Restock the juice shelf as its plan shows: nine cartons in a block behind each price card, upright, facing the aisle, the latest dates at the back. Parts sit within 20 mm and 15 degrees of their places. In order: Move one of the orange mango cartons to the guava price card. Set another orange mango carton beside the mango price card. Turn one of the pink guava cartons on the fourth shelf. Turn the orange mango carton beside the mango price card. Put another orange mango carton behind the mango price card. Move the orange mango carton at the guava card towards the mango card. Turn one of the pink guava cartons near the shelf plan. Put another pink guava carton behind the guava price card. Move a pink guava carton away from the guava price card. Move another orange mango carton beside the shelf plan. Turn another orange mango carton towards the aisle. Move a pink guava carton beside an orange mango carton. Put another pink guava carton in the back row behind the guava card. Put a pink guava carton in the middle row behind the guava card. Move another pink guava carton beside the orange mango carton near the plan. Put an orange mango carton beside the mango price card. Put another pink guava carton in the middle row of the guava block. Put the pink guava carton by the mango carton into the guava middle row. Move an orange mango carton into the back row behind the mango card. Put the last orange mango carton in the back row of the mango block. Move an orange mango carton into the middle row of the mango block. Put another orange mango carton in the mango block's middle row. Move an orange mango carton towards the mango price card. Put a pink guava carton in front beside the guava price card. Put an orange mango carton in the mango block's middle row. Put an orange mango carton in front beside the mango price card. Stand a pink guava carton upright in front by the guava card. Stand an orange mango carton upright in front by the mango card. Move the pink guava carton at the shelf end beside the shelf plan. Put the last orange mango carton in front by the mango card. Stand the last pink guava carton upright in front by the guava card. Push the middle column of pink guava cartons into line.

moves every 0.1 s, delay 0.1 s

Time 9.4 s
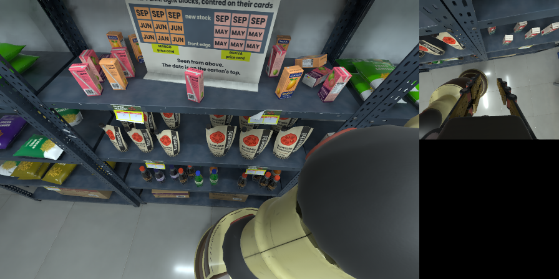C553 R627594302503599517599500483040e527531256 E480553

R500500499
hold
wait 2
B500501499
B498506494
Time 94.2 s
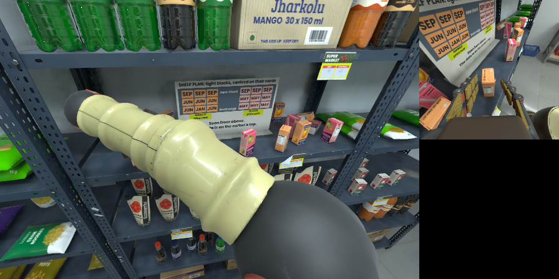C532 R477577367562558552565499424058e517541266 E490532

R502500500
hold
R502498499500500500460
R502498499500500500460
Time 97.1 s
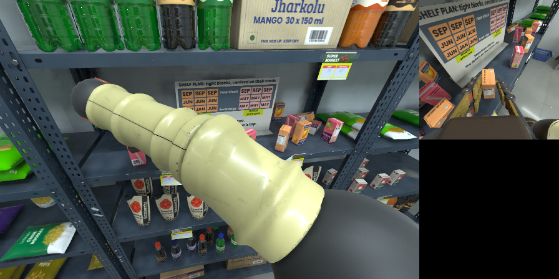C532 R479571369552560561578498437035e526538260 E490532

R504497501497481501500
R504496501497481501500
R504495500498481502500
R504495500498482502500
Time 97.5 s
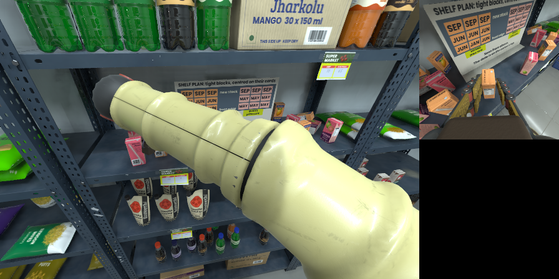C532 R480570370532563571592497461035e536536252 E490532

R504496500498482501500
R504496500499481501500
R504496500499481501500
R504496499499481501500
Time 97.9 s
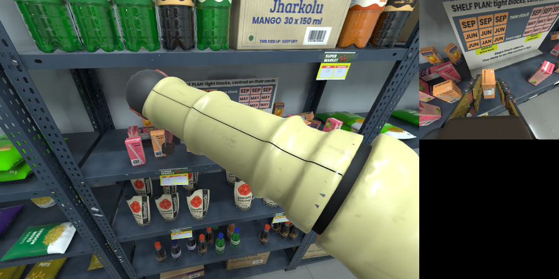C532 R481569371511565575599497488035e546536243 E490532

R503497499499481501500
R503497498499482501500
R503497498499482501500
R503498499500482501500
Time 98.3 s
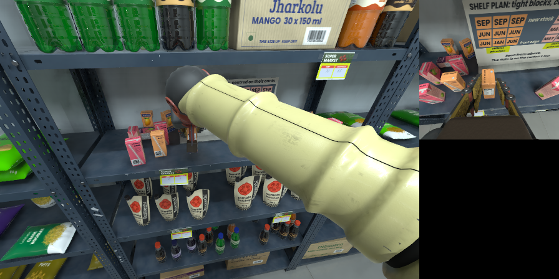C532 R482569371488567573599499517035e550537235 E490532

R504498499501481501500
R504498498501482501500
R503498497501482501500
R503499498501482500500
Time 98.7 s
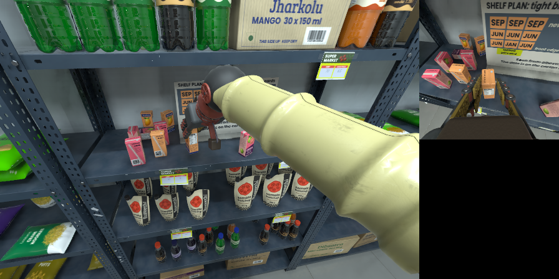C532 R483569370468566567590500543035e549538230 E490532

R504500499501482501500
R503501498502481501500
R503501498502481501500
R504501497502482502500
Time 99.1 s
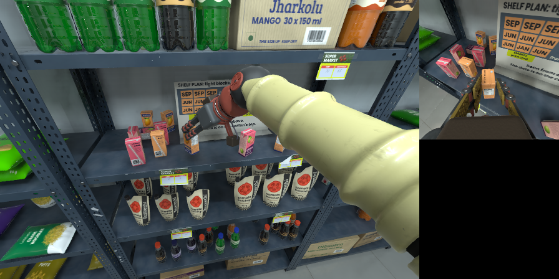C532 R484570370449565557575500567035e546537230 E490532

R504501498502482503500
R505503498502482502500
R505504498502483502500
R504503498502487502500
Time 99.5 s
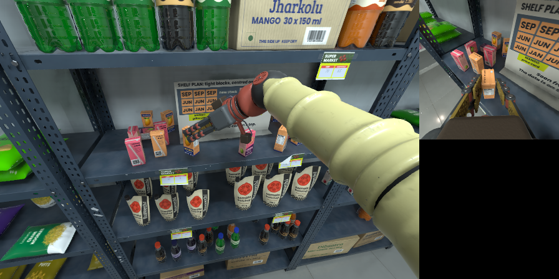C532 R485571369434562542554500584035e543537237 E490532

R503501498502490502500
R502499498
hold
hold
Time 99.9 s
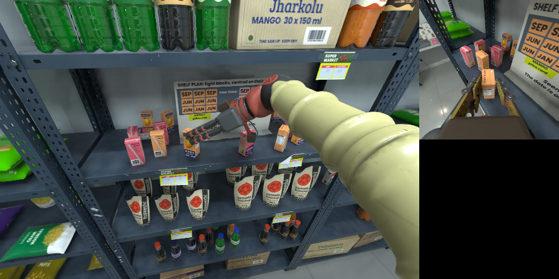C532 R486572369426559533540499592035e542537241 E490532

hold
hold
R502504500501497501500
R503509501501494501500
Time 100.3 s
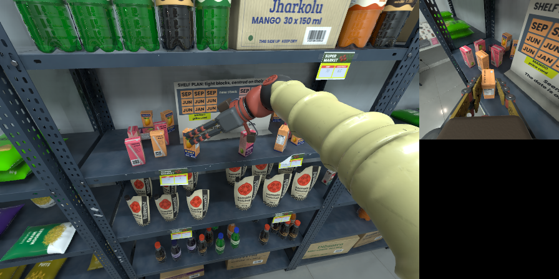C532 R486572369426559533540499592035e542537242 E490532

R503512501501495501500
R502512500500498500512
R501506498
hold
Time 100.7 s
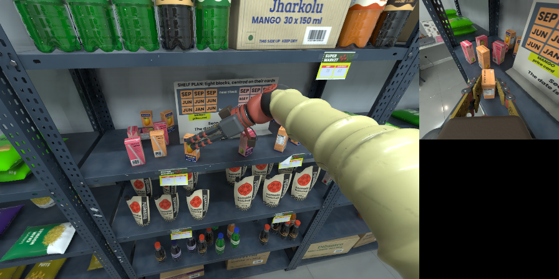C532 R486578369424558529534499594035e541537245 E490532

R501500498500500500500
hold
hold
hold
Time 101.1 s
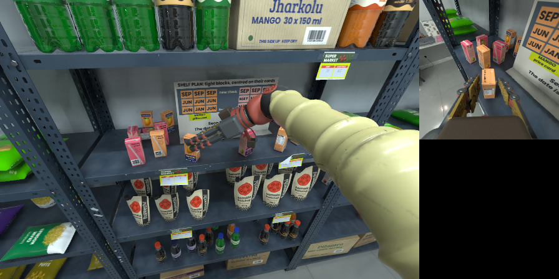C532 R486578369424558529535498594048e541537245 E490532

hold
R506495497
R512491495
R517487494500501500500
R521487495500502501520
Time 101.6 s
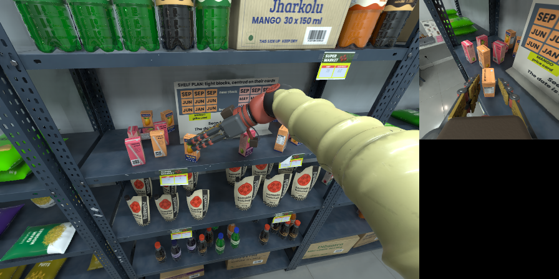C532 R488577368424558529535498594048e541537243 E490532

R531487499501505502500
R542487503502508503500
R550487507502510504500
R552488509502511504500
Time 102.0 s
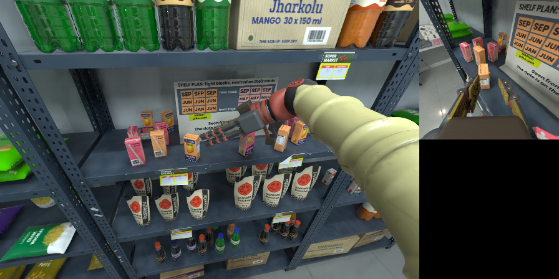C532 R501572368425556535541498591050e541537240 E490532

R553489511502512503500
R553489512501512502500
R553489511500512501500
R553491511500512501500
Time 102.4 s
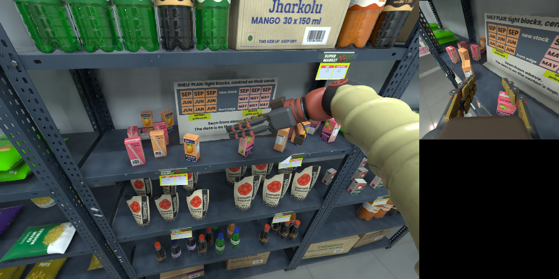C532 R524567373429551549556499583068e539537241 E490532

R554493511500512500500
R554497511499511499500
R554498510497511498500
R554498510496511497500
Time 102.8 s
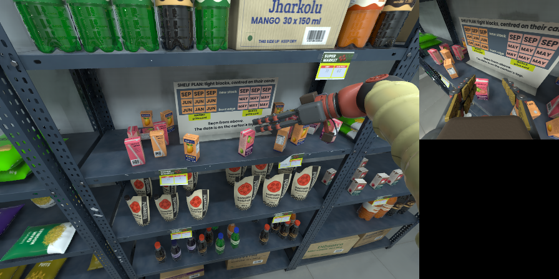C532 R547565378438551559569500572068e540537245 E490532

R554498510496511496500
R554499510495512496500
R552502509494511495500
R547505509494510495500
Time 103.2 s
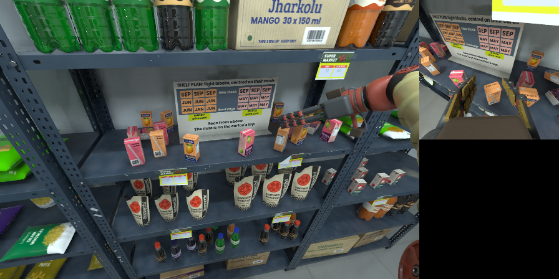C532 R571564382450558565580501560068e545537253 E490532

R538506508495509496500
R526506506496506496500
R513503503
R503500501500502499500
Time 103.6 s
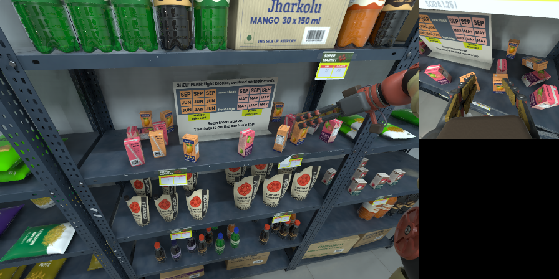C532 R587568386461566565586501551068e550537259 E490532

hold
R499498498
hold
hold
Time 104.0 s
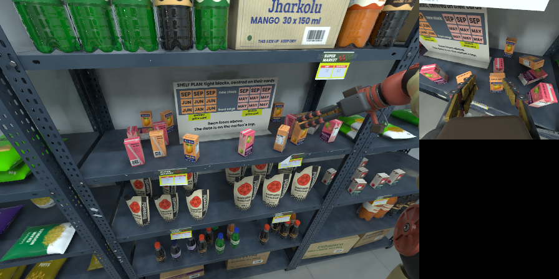C532 R588568386463566565587500549068e551537259 E490532

hold
hold
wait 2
R498498498
R496498498
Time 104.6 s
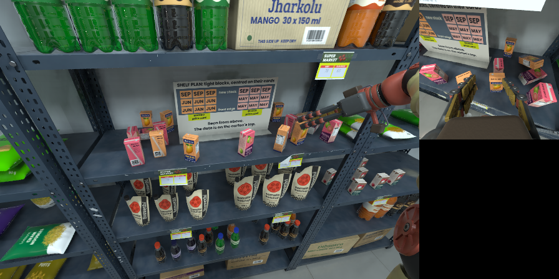C532 R589568386463566565587500549068e551538259 E490532

hold
hold
hold
R507504502498502499500
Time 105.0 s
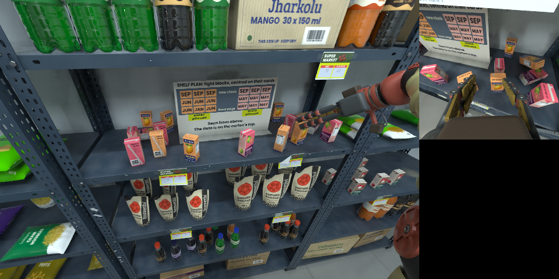C532 R588568386463566565587500549068e550537259 E490532

R512510507497505497500
R508515512497504497500
R501515513498503499500
R497513511
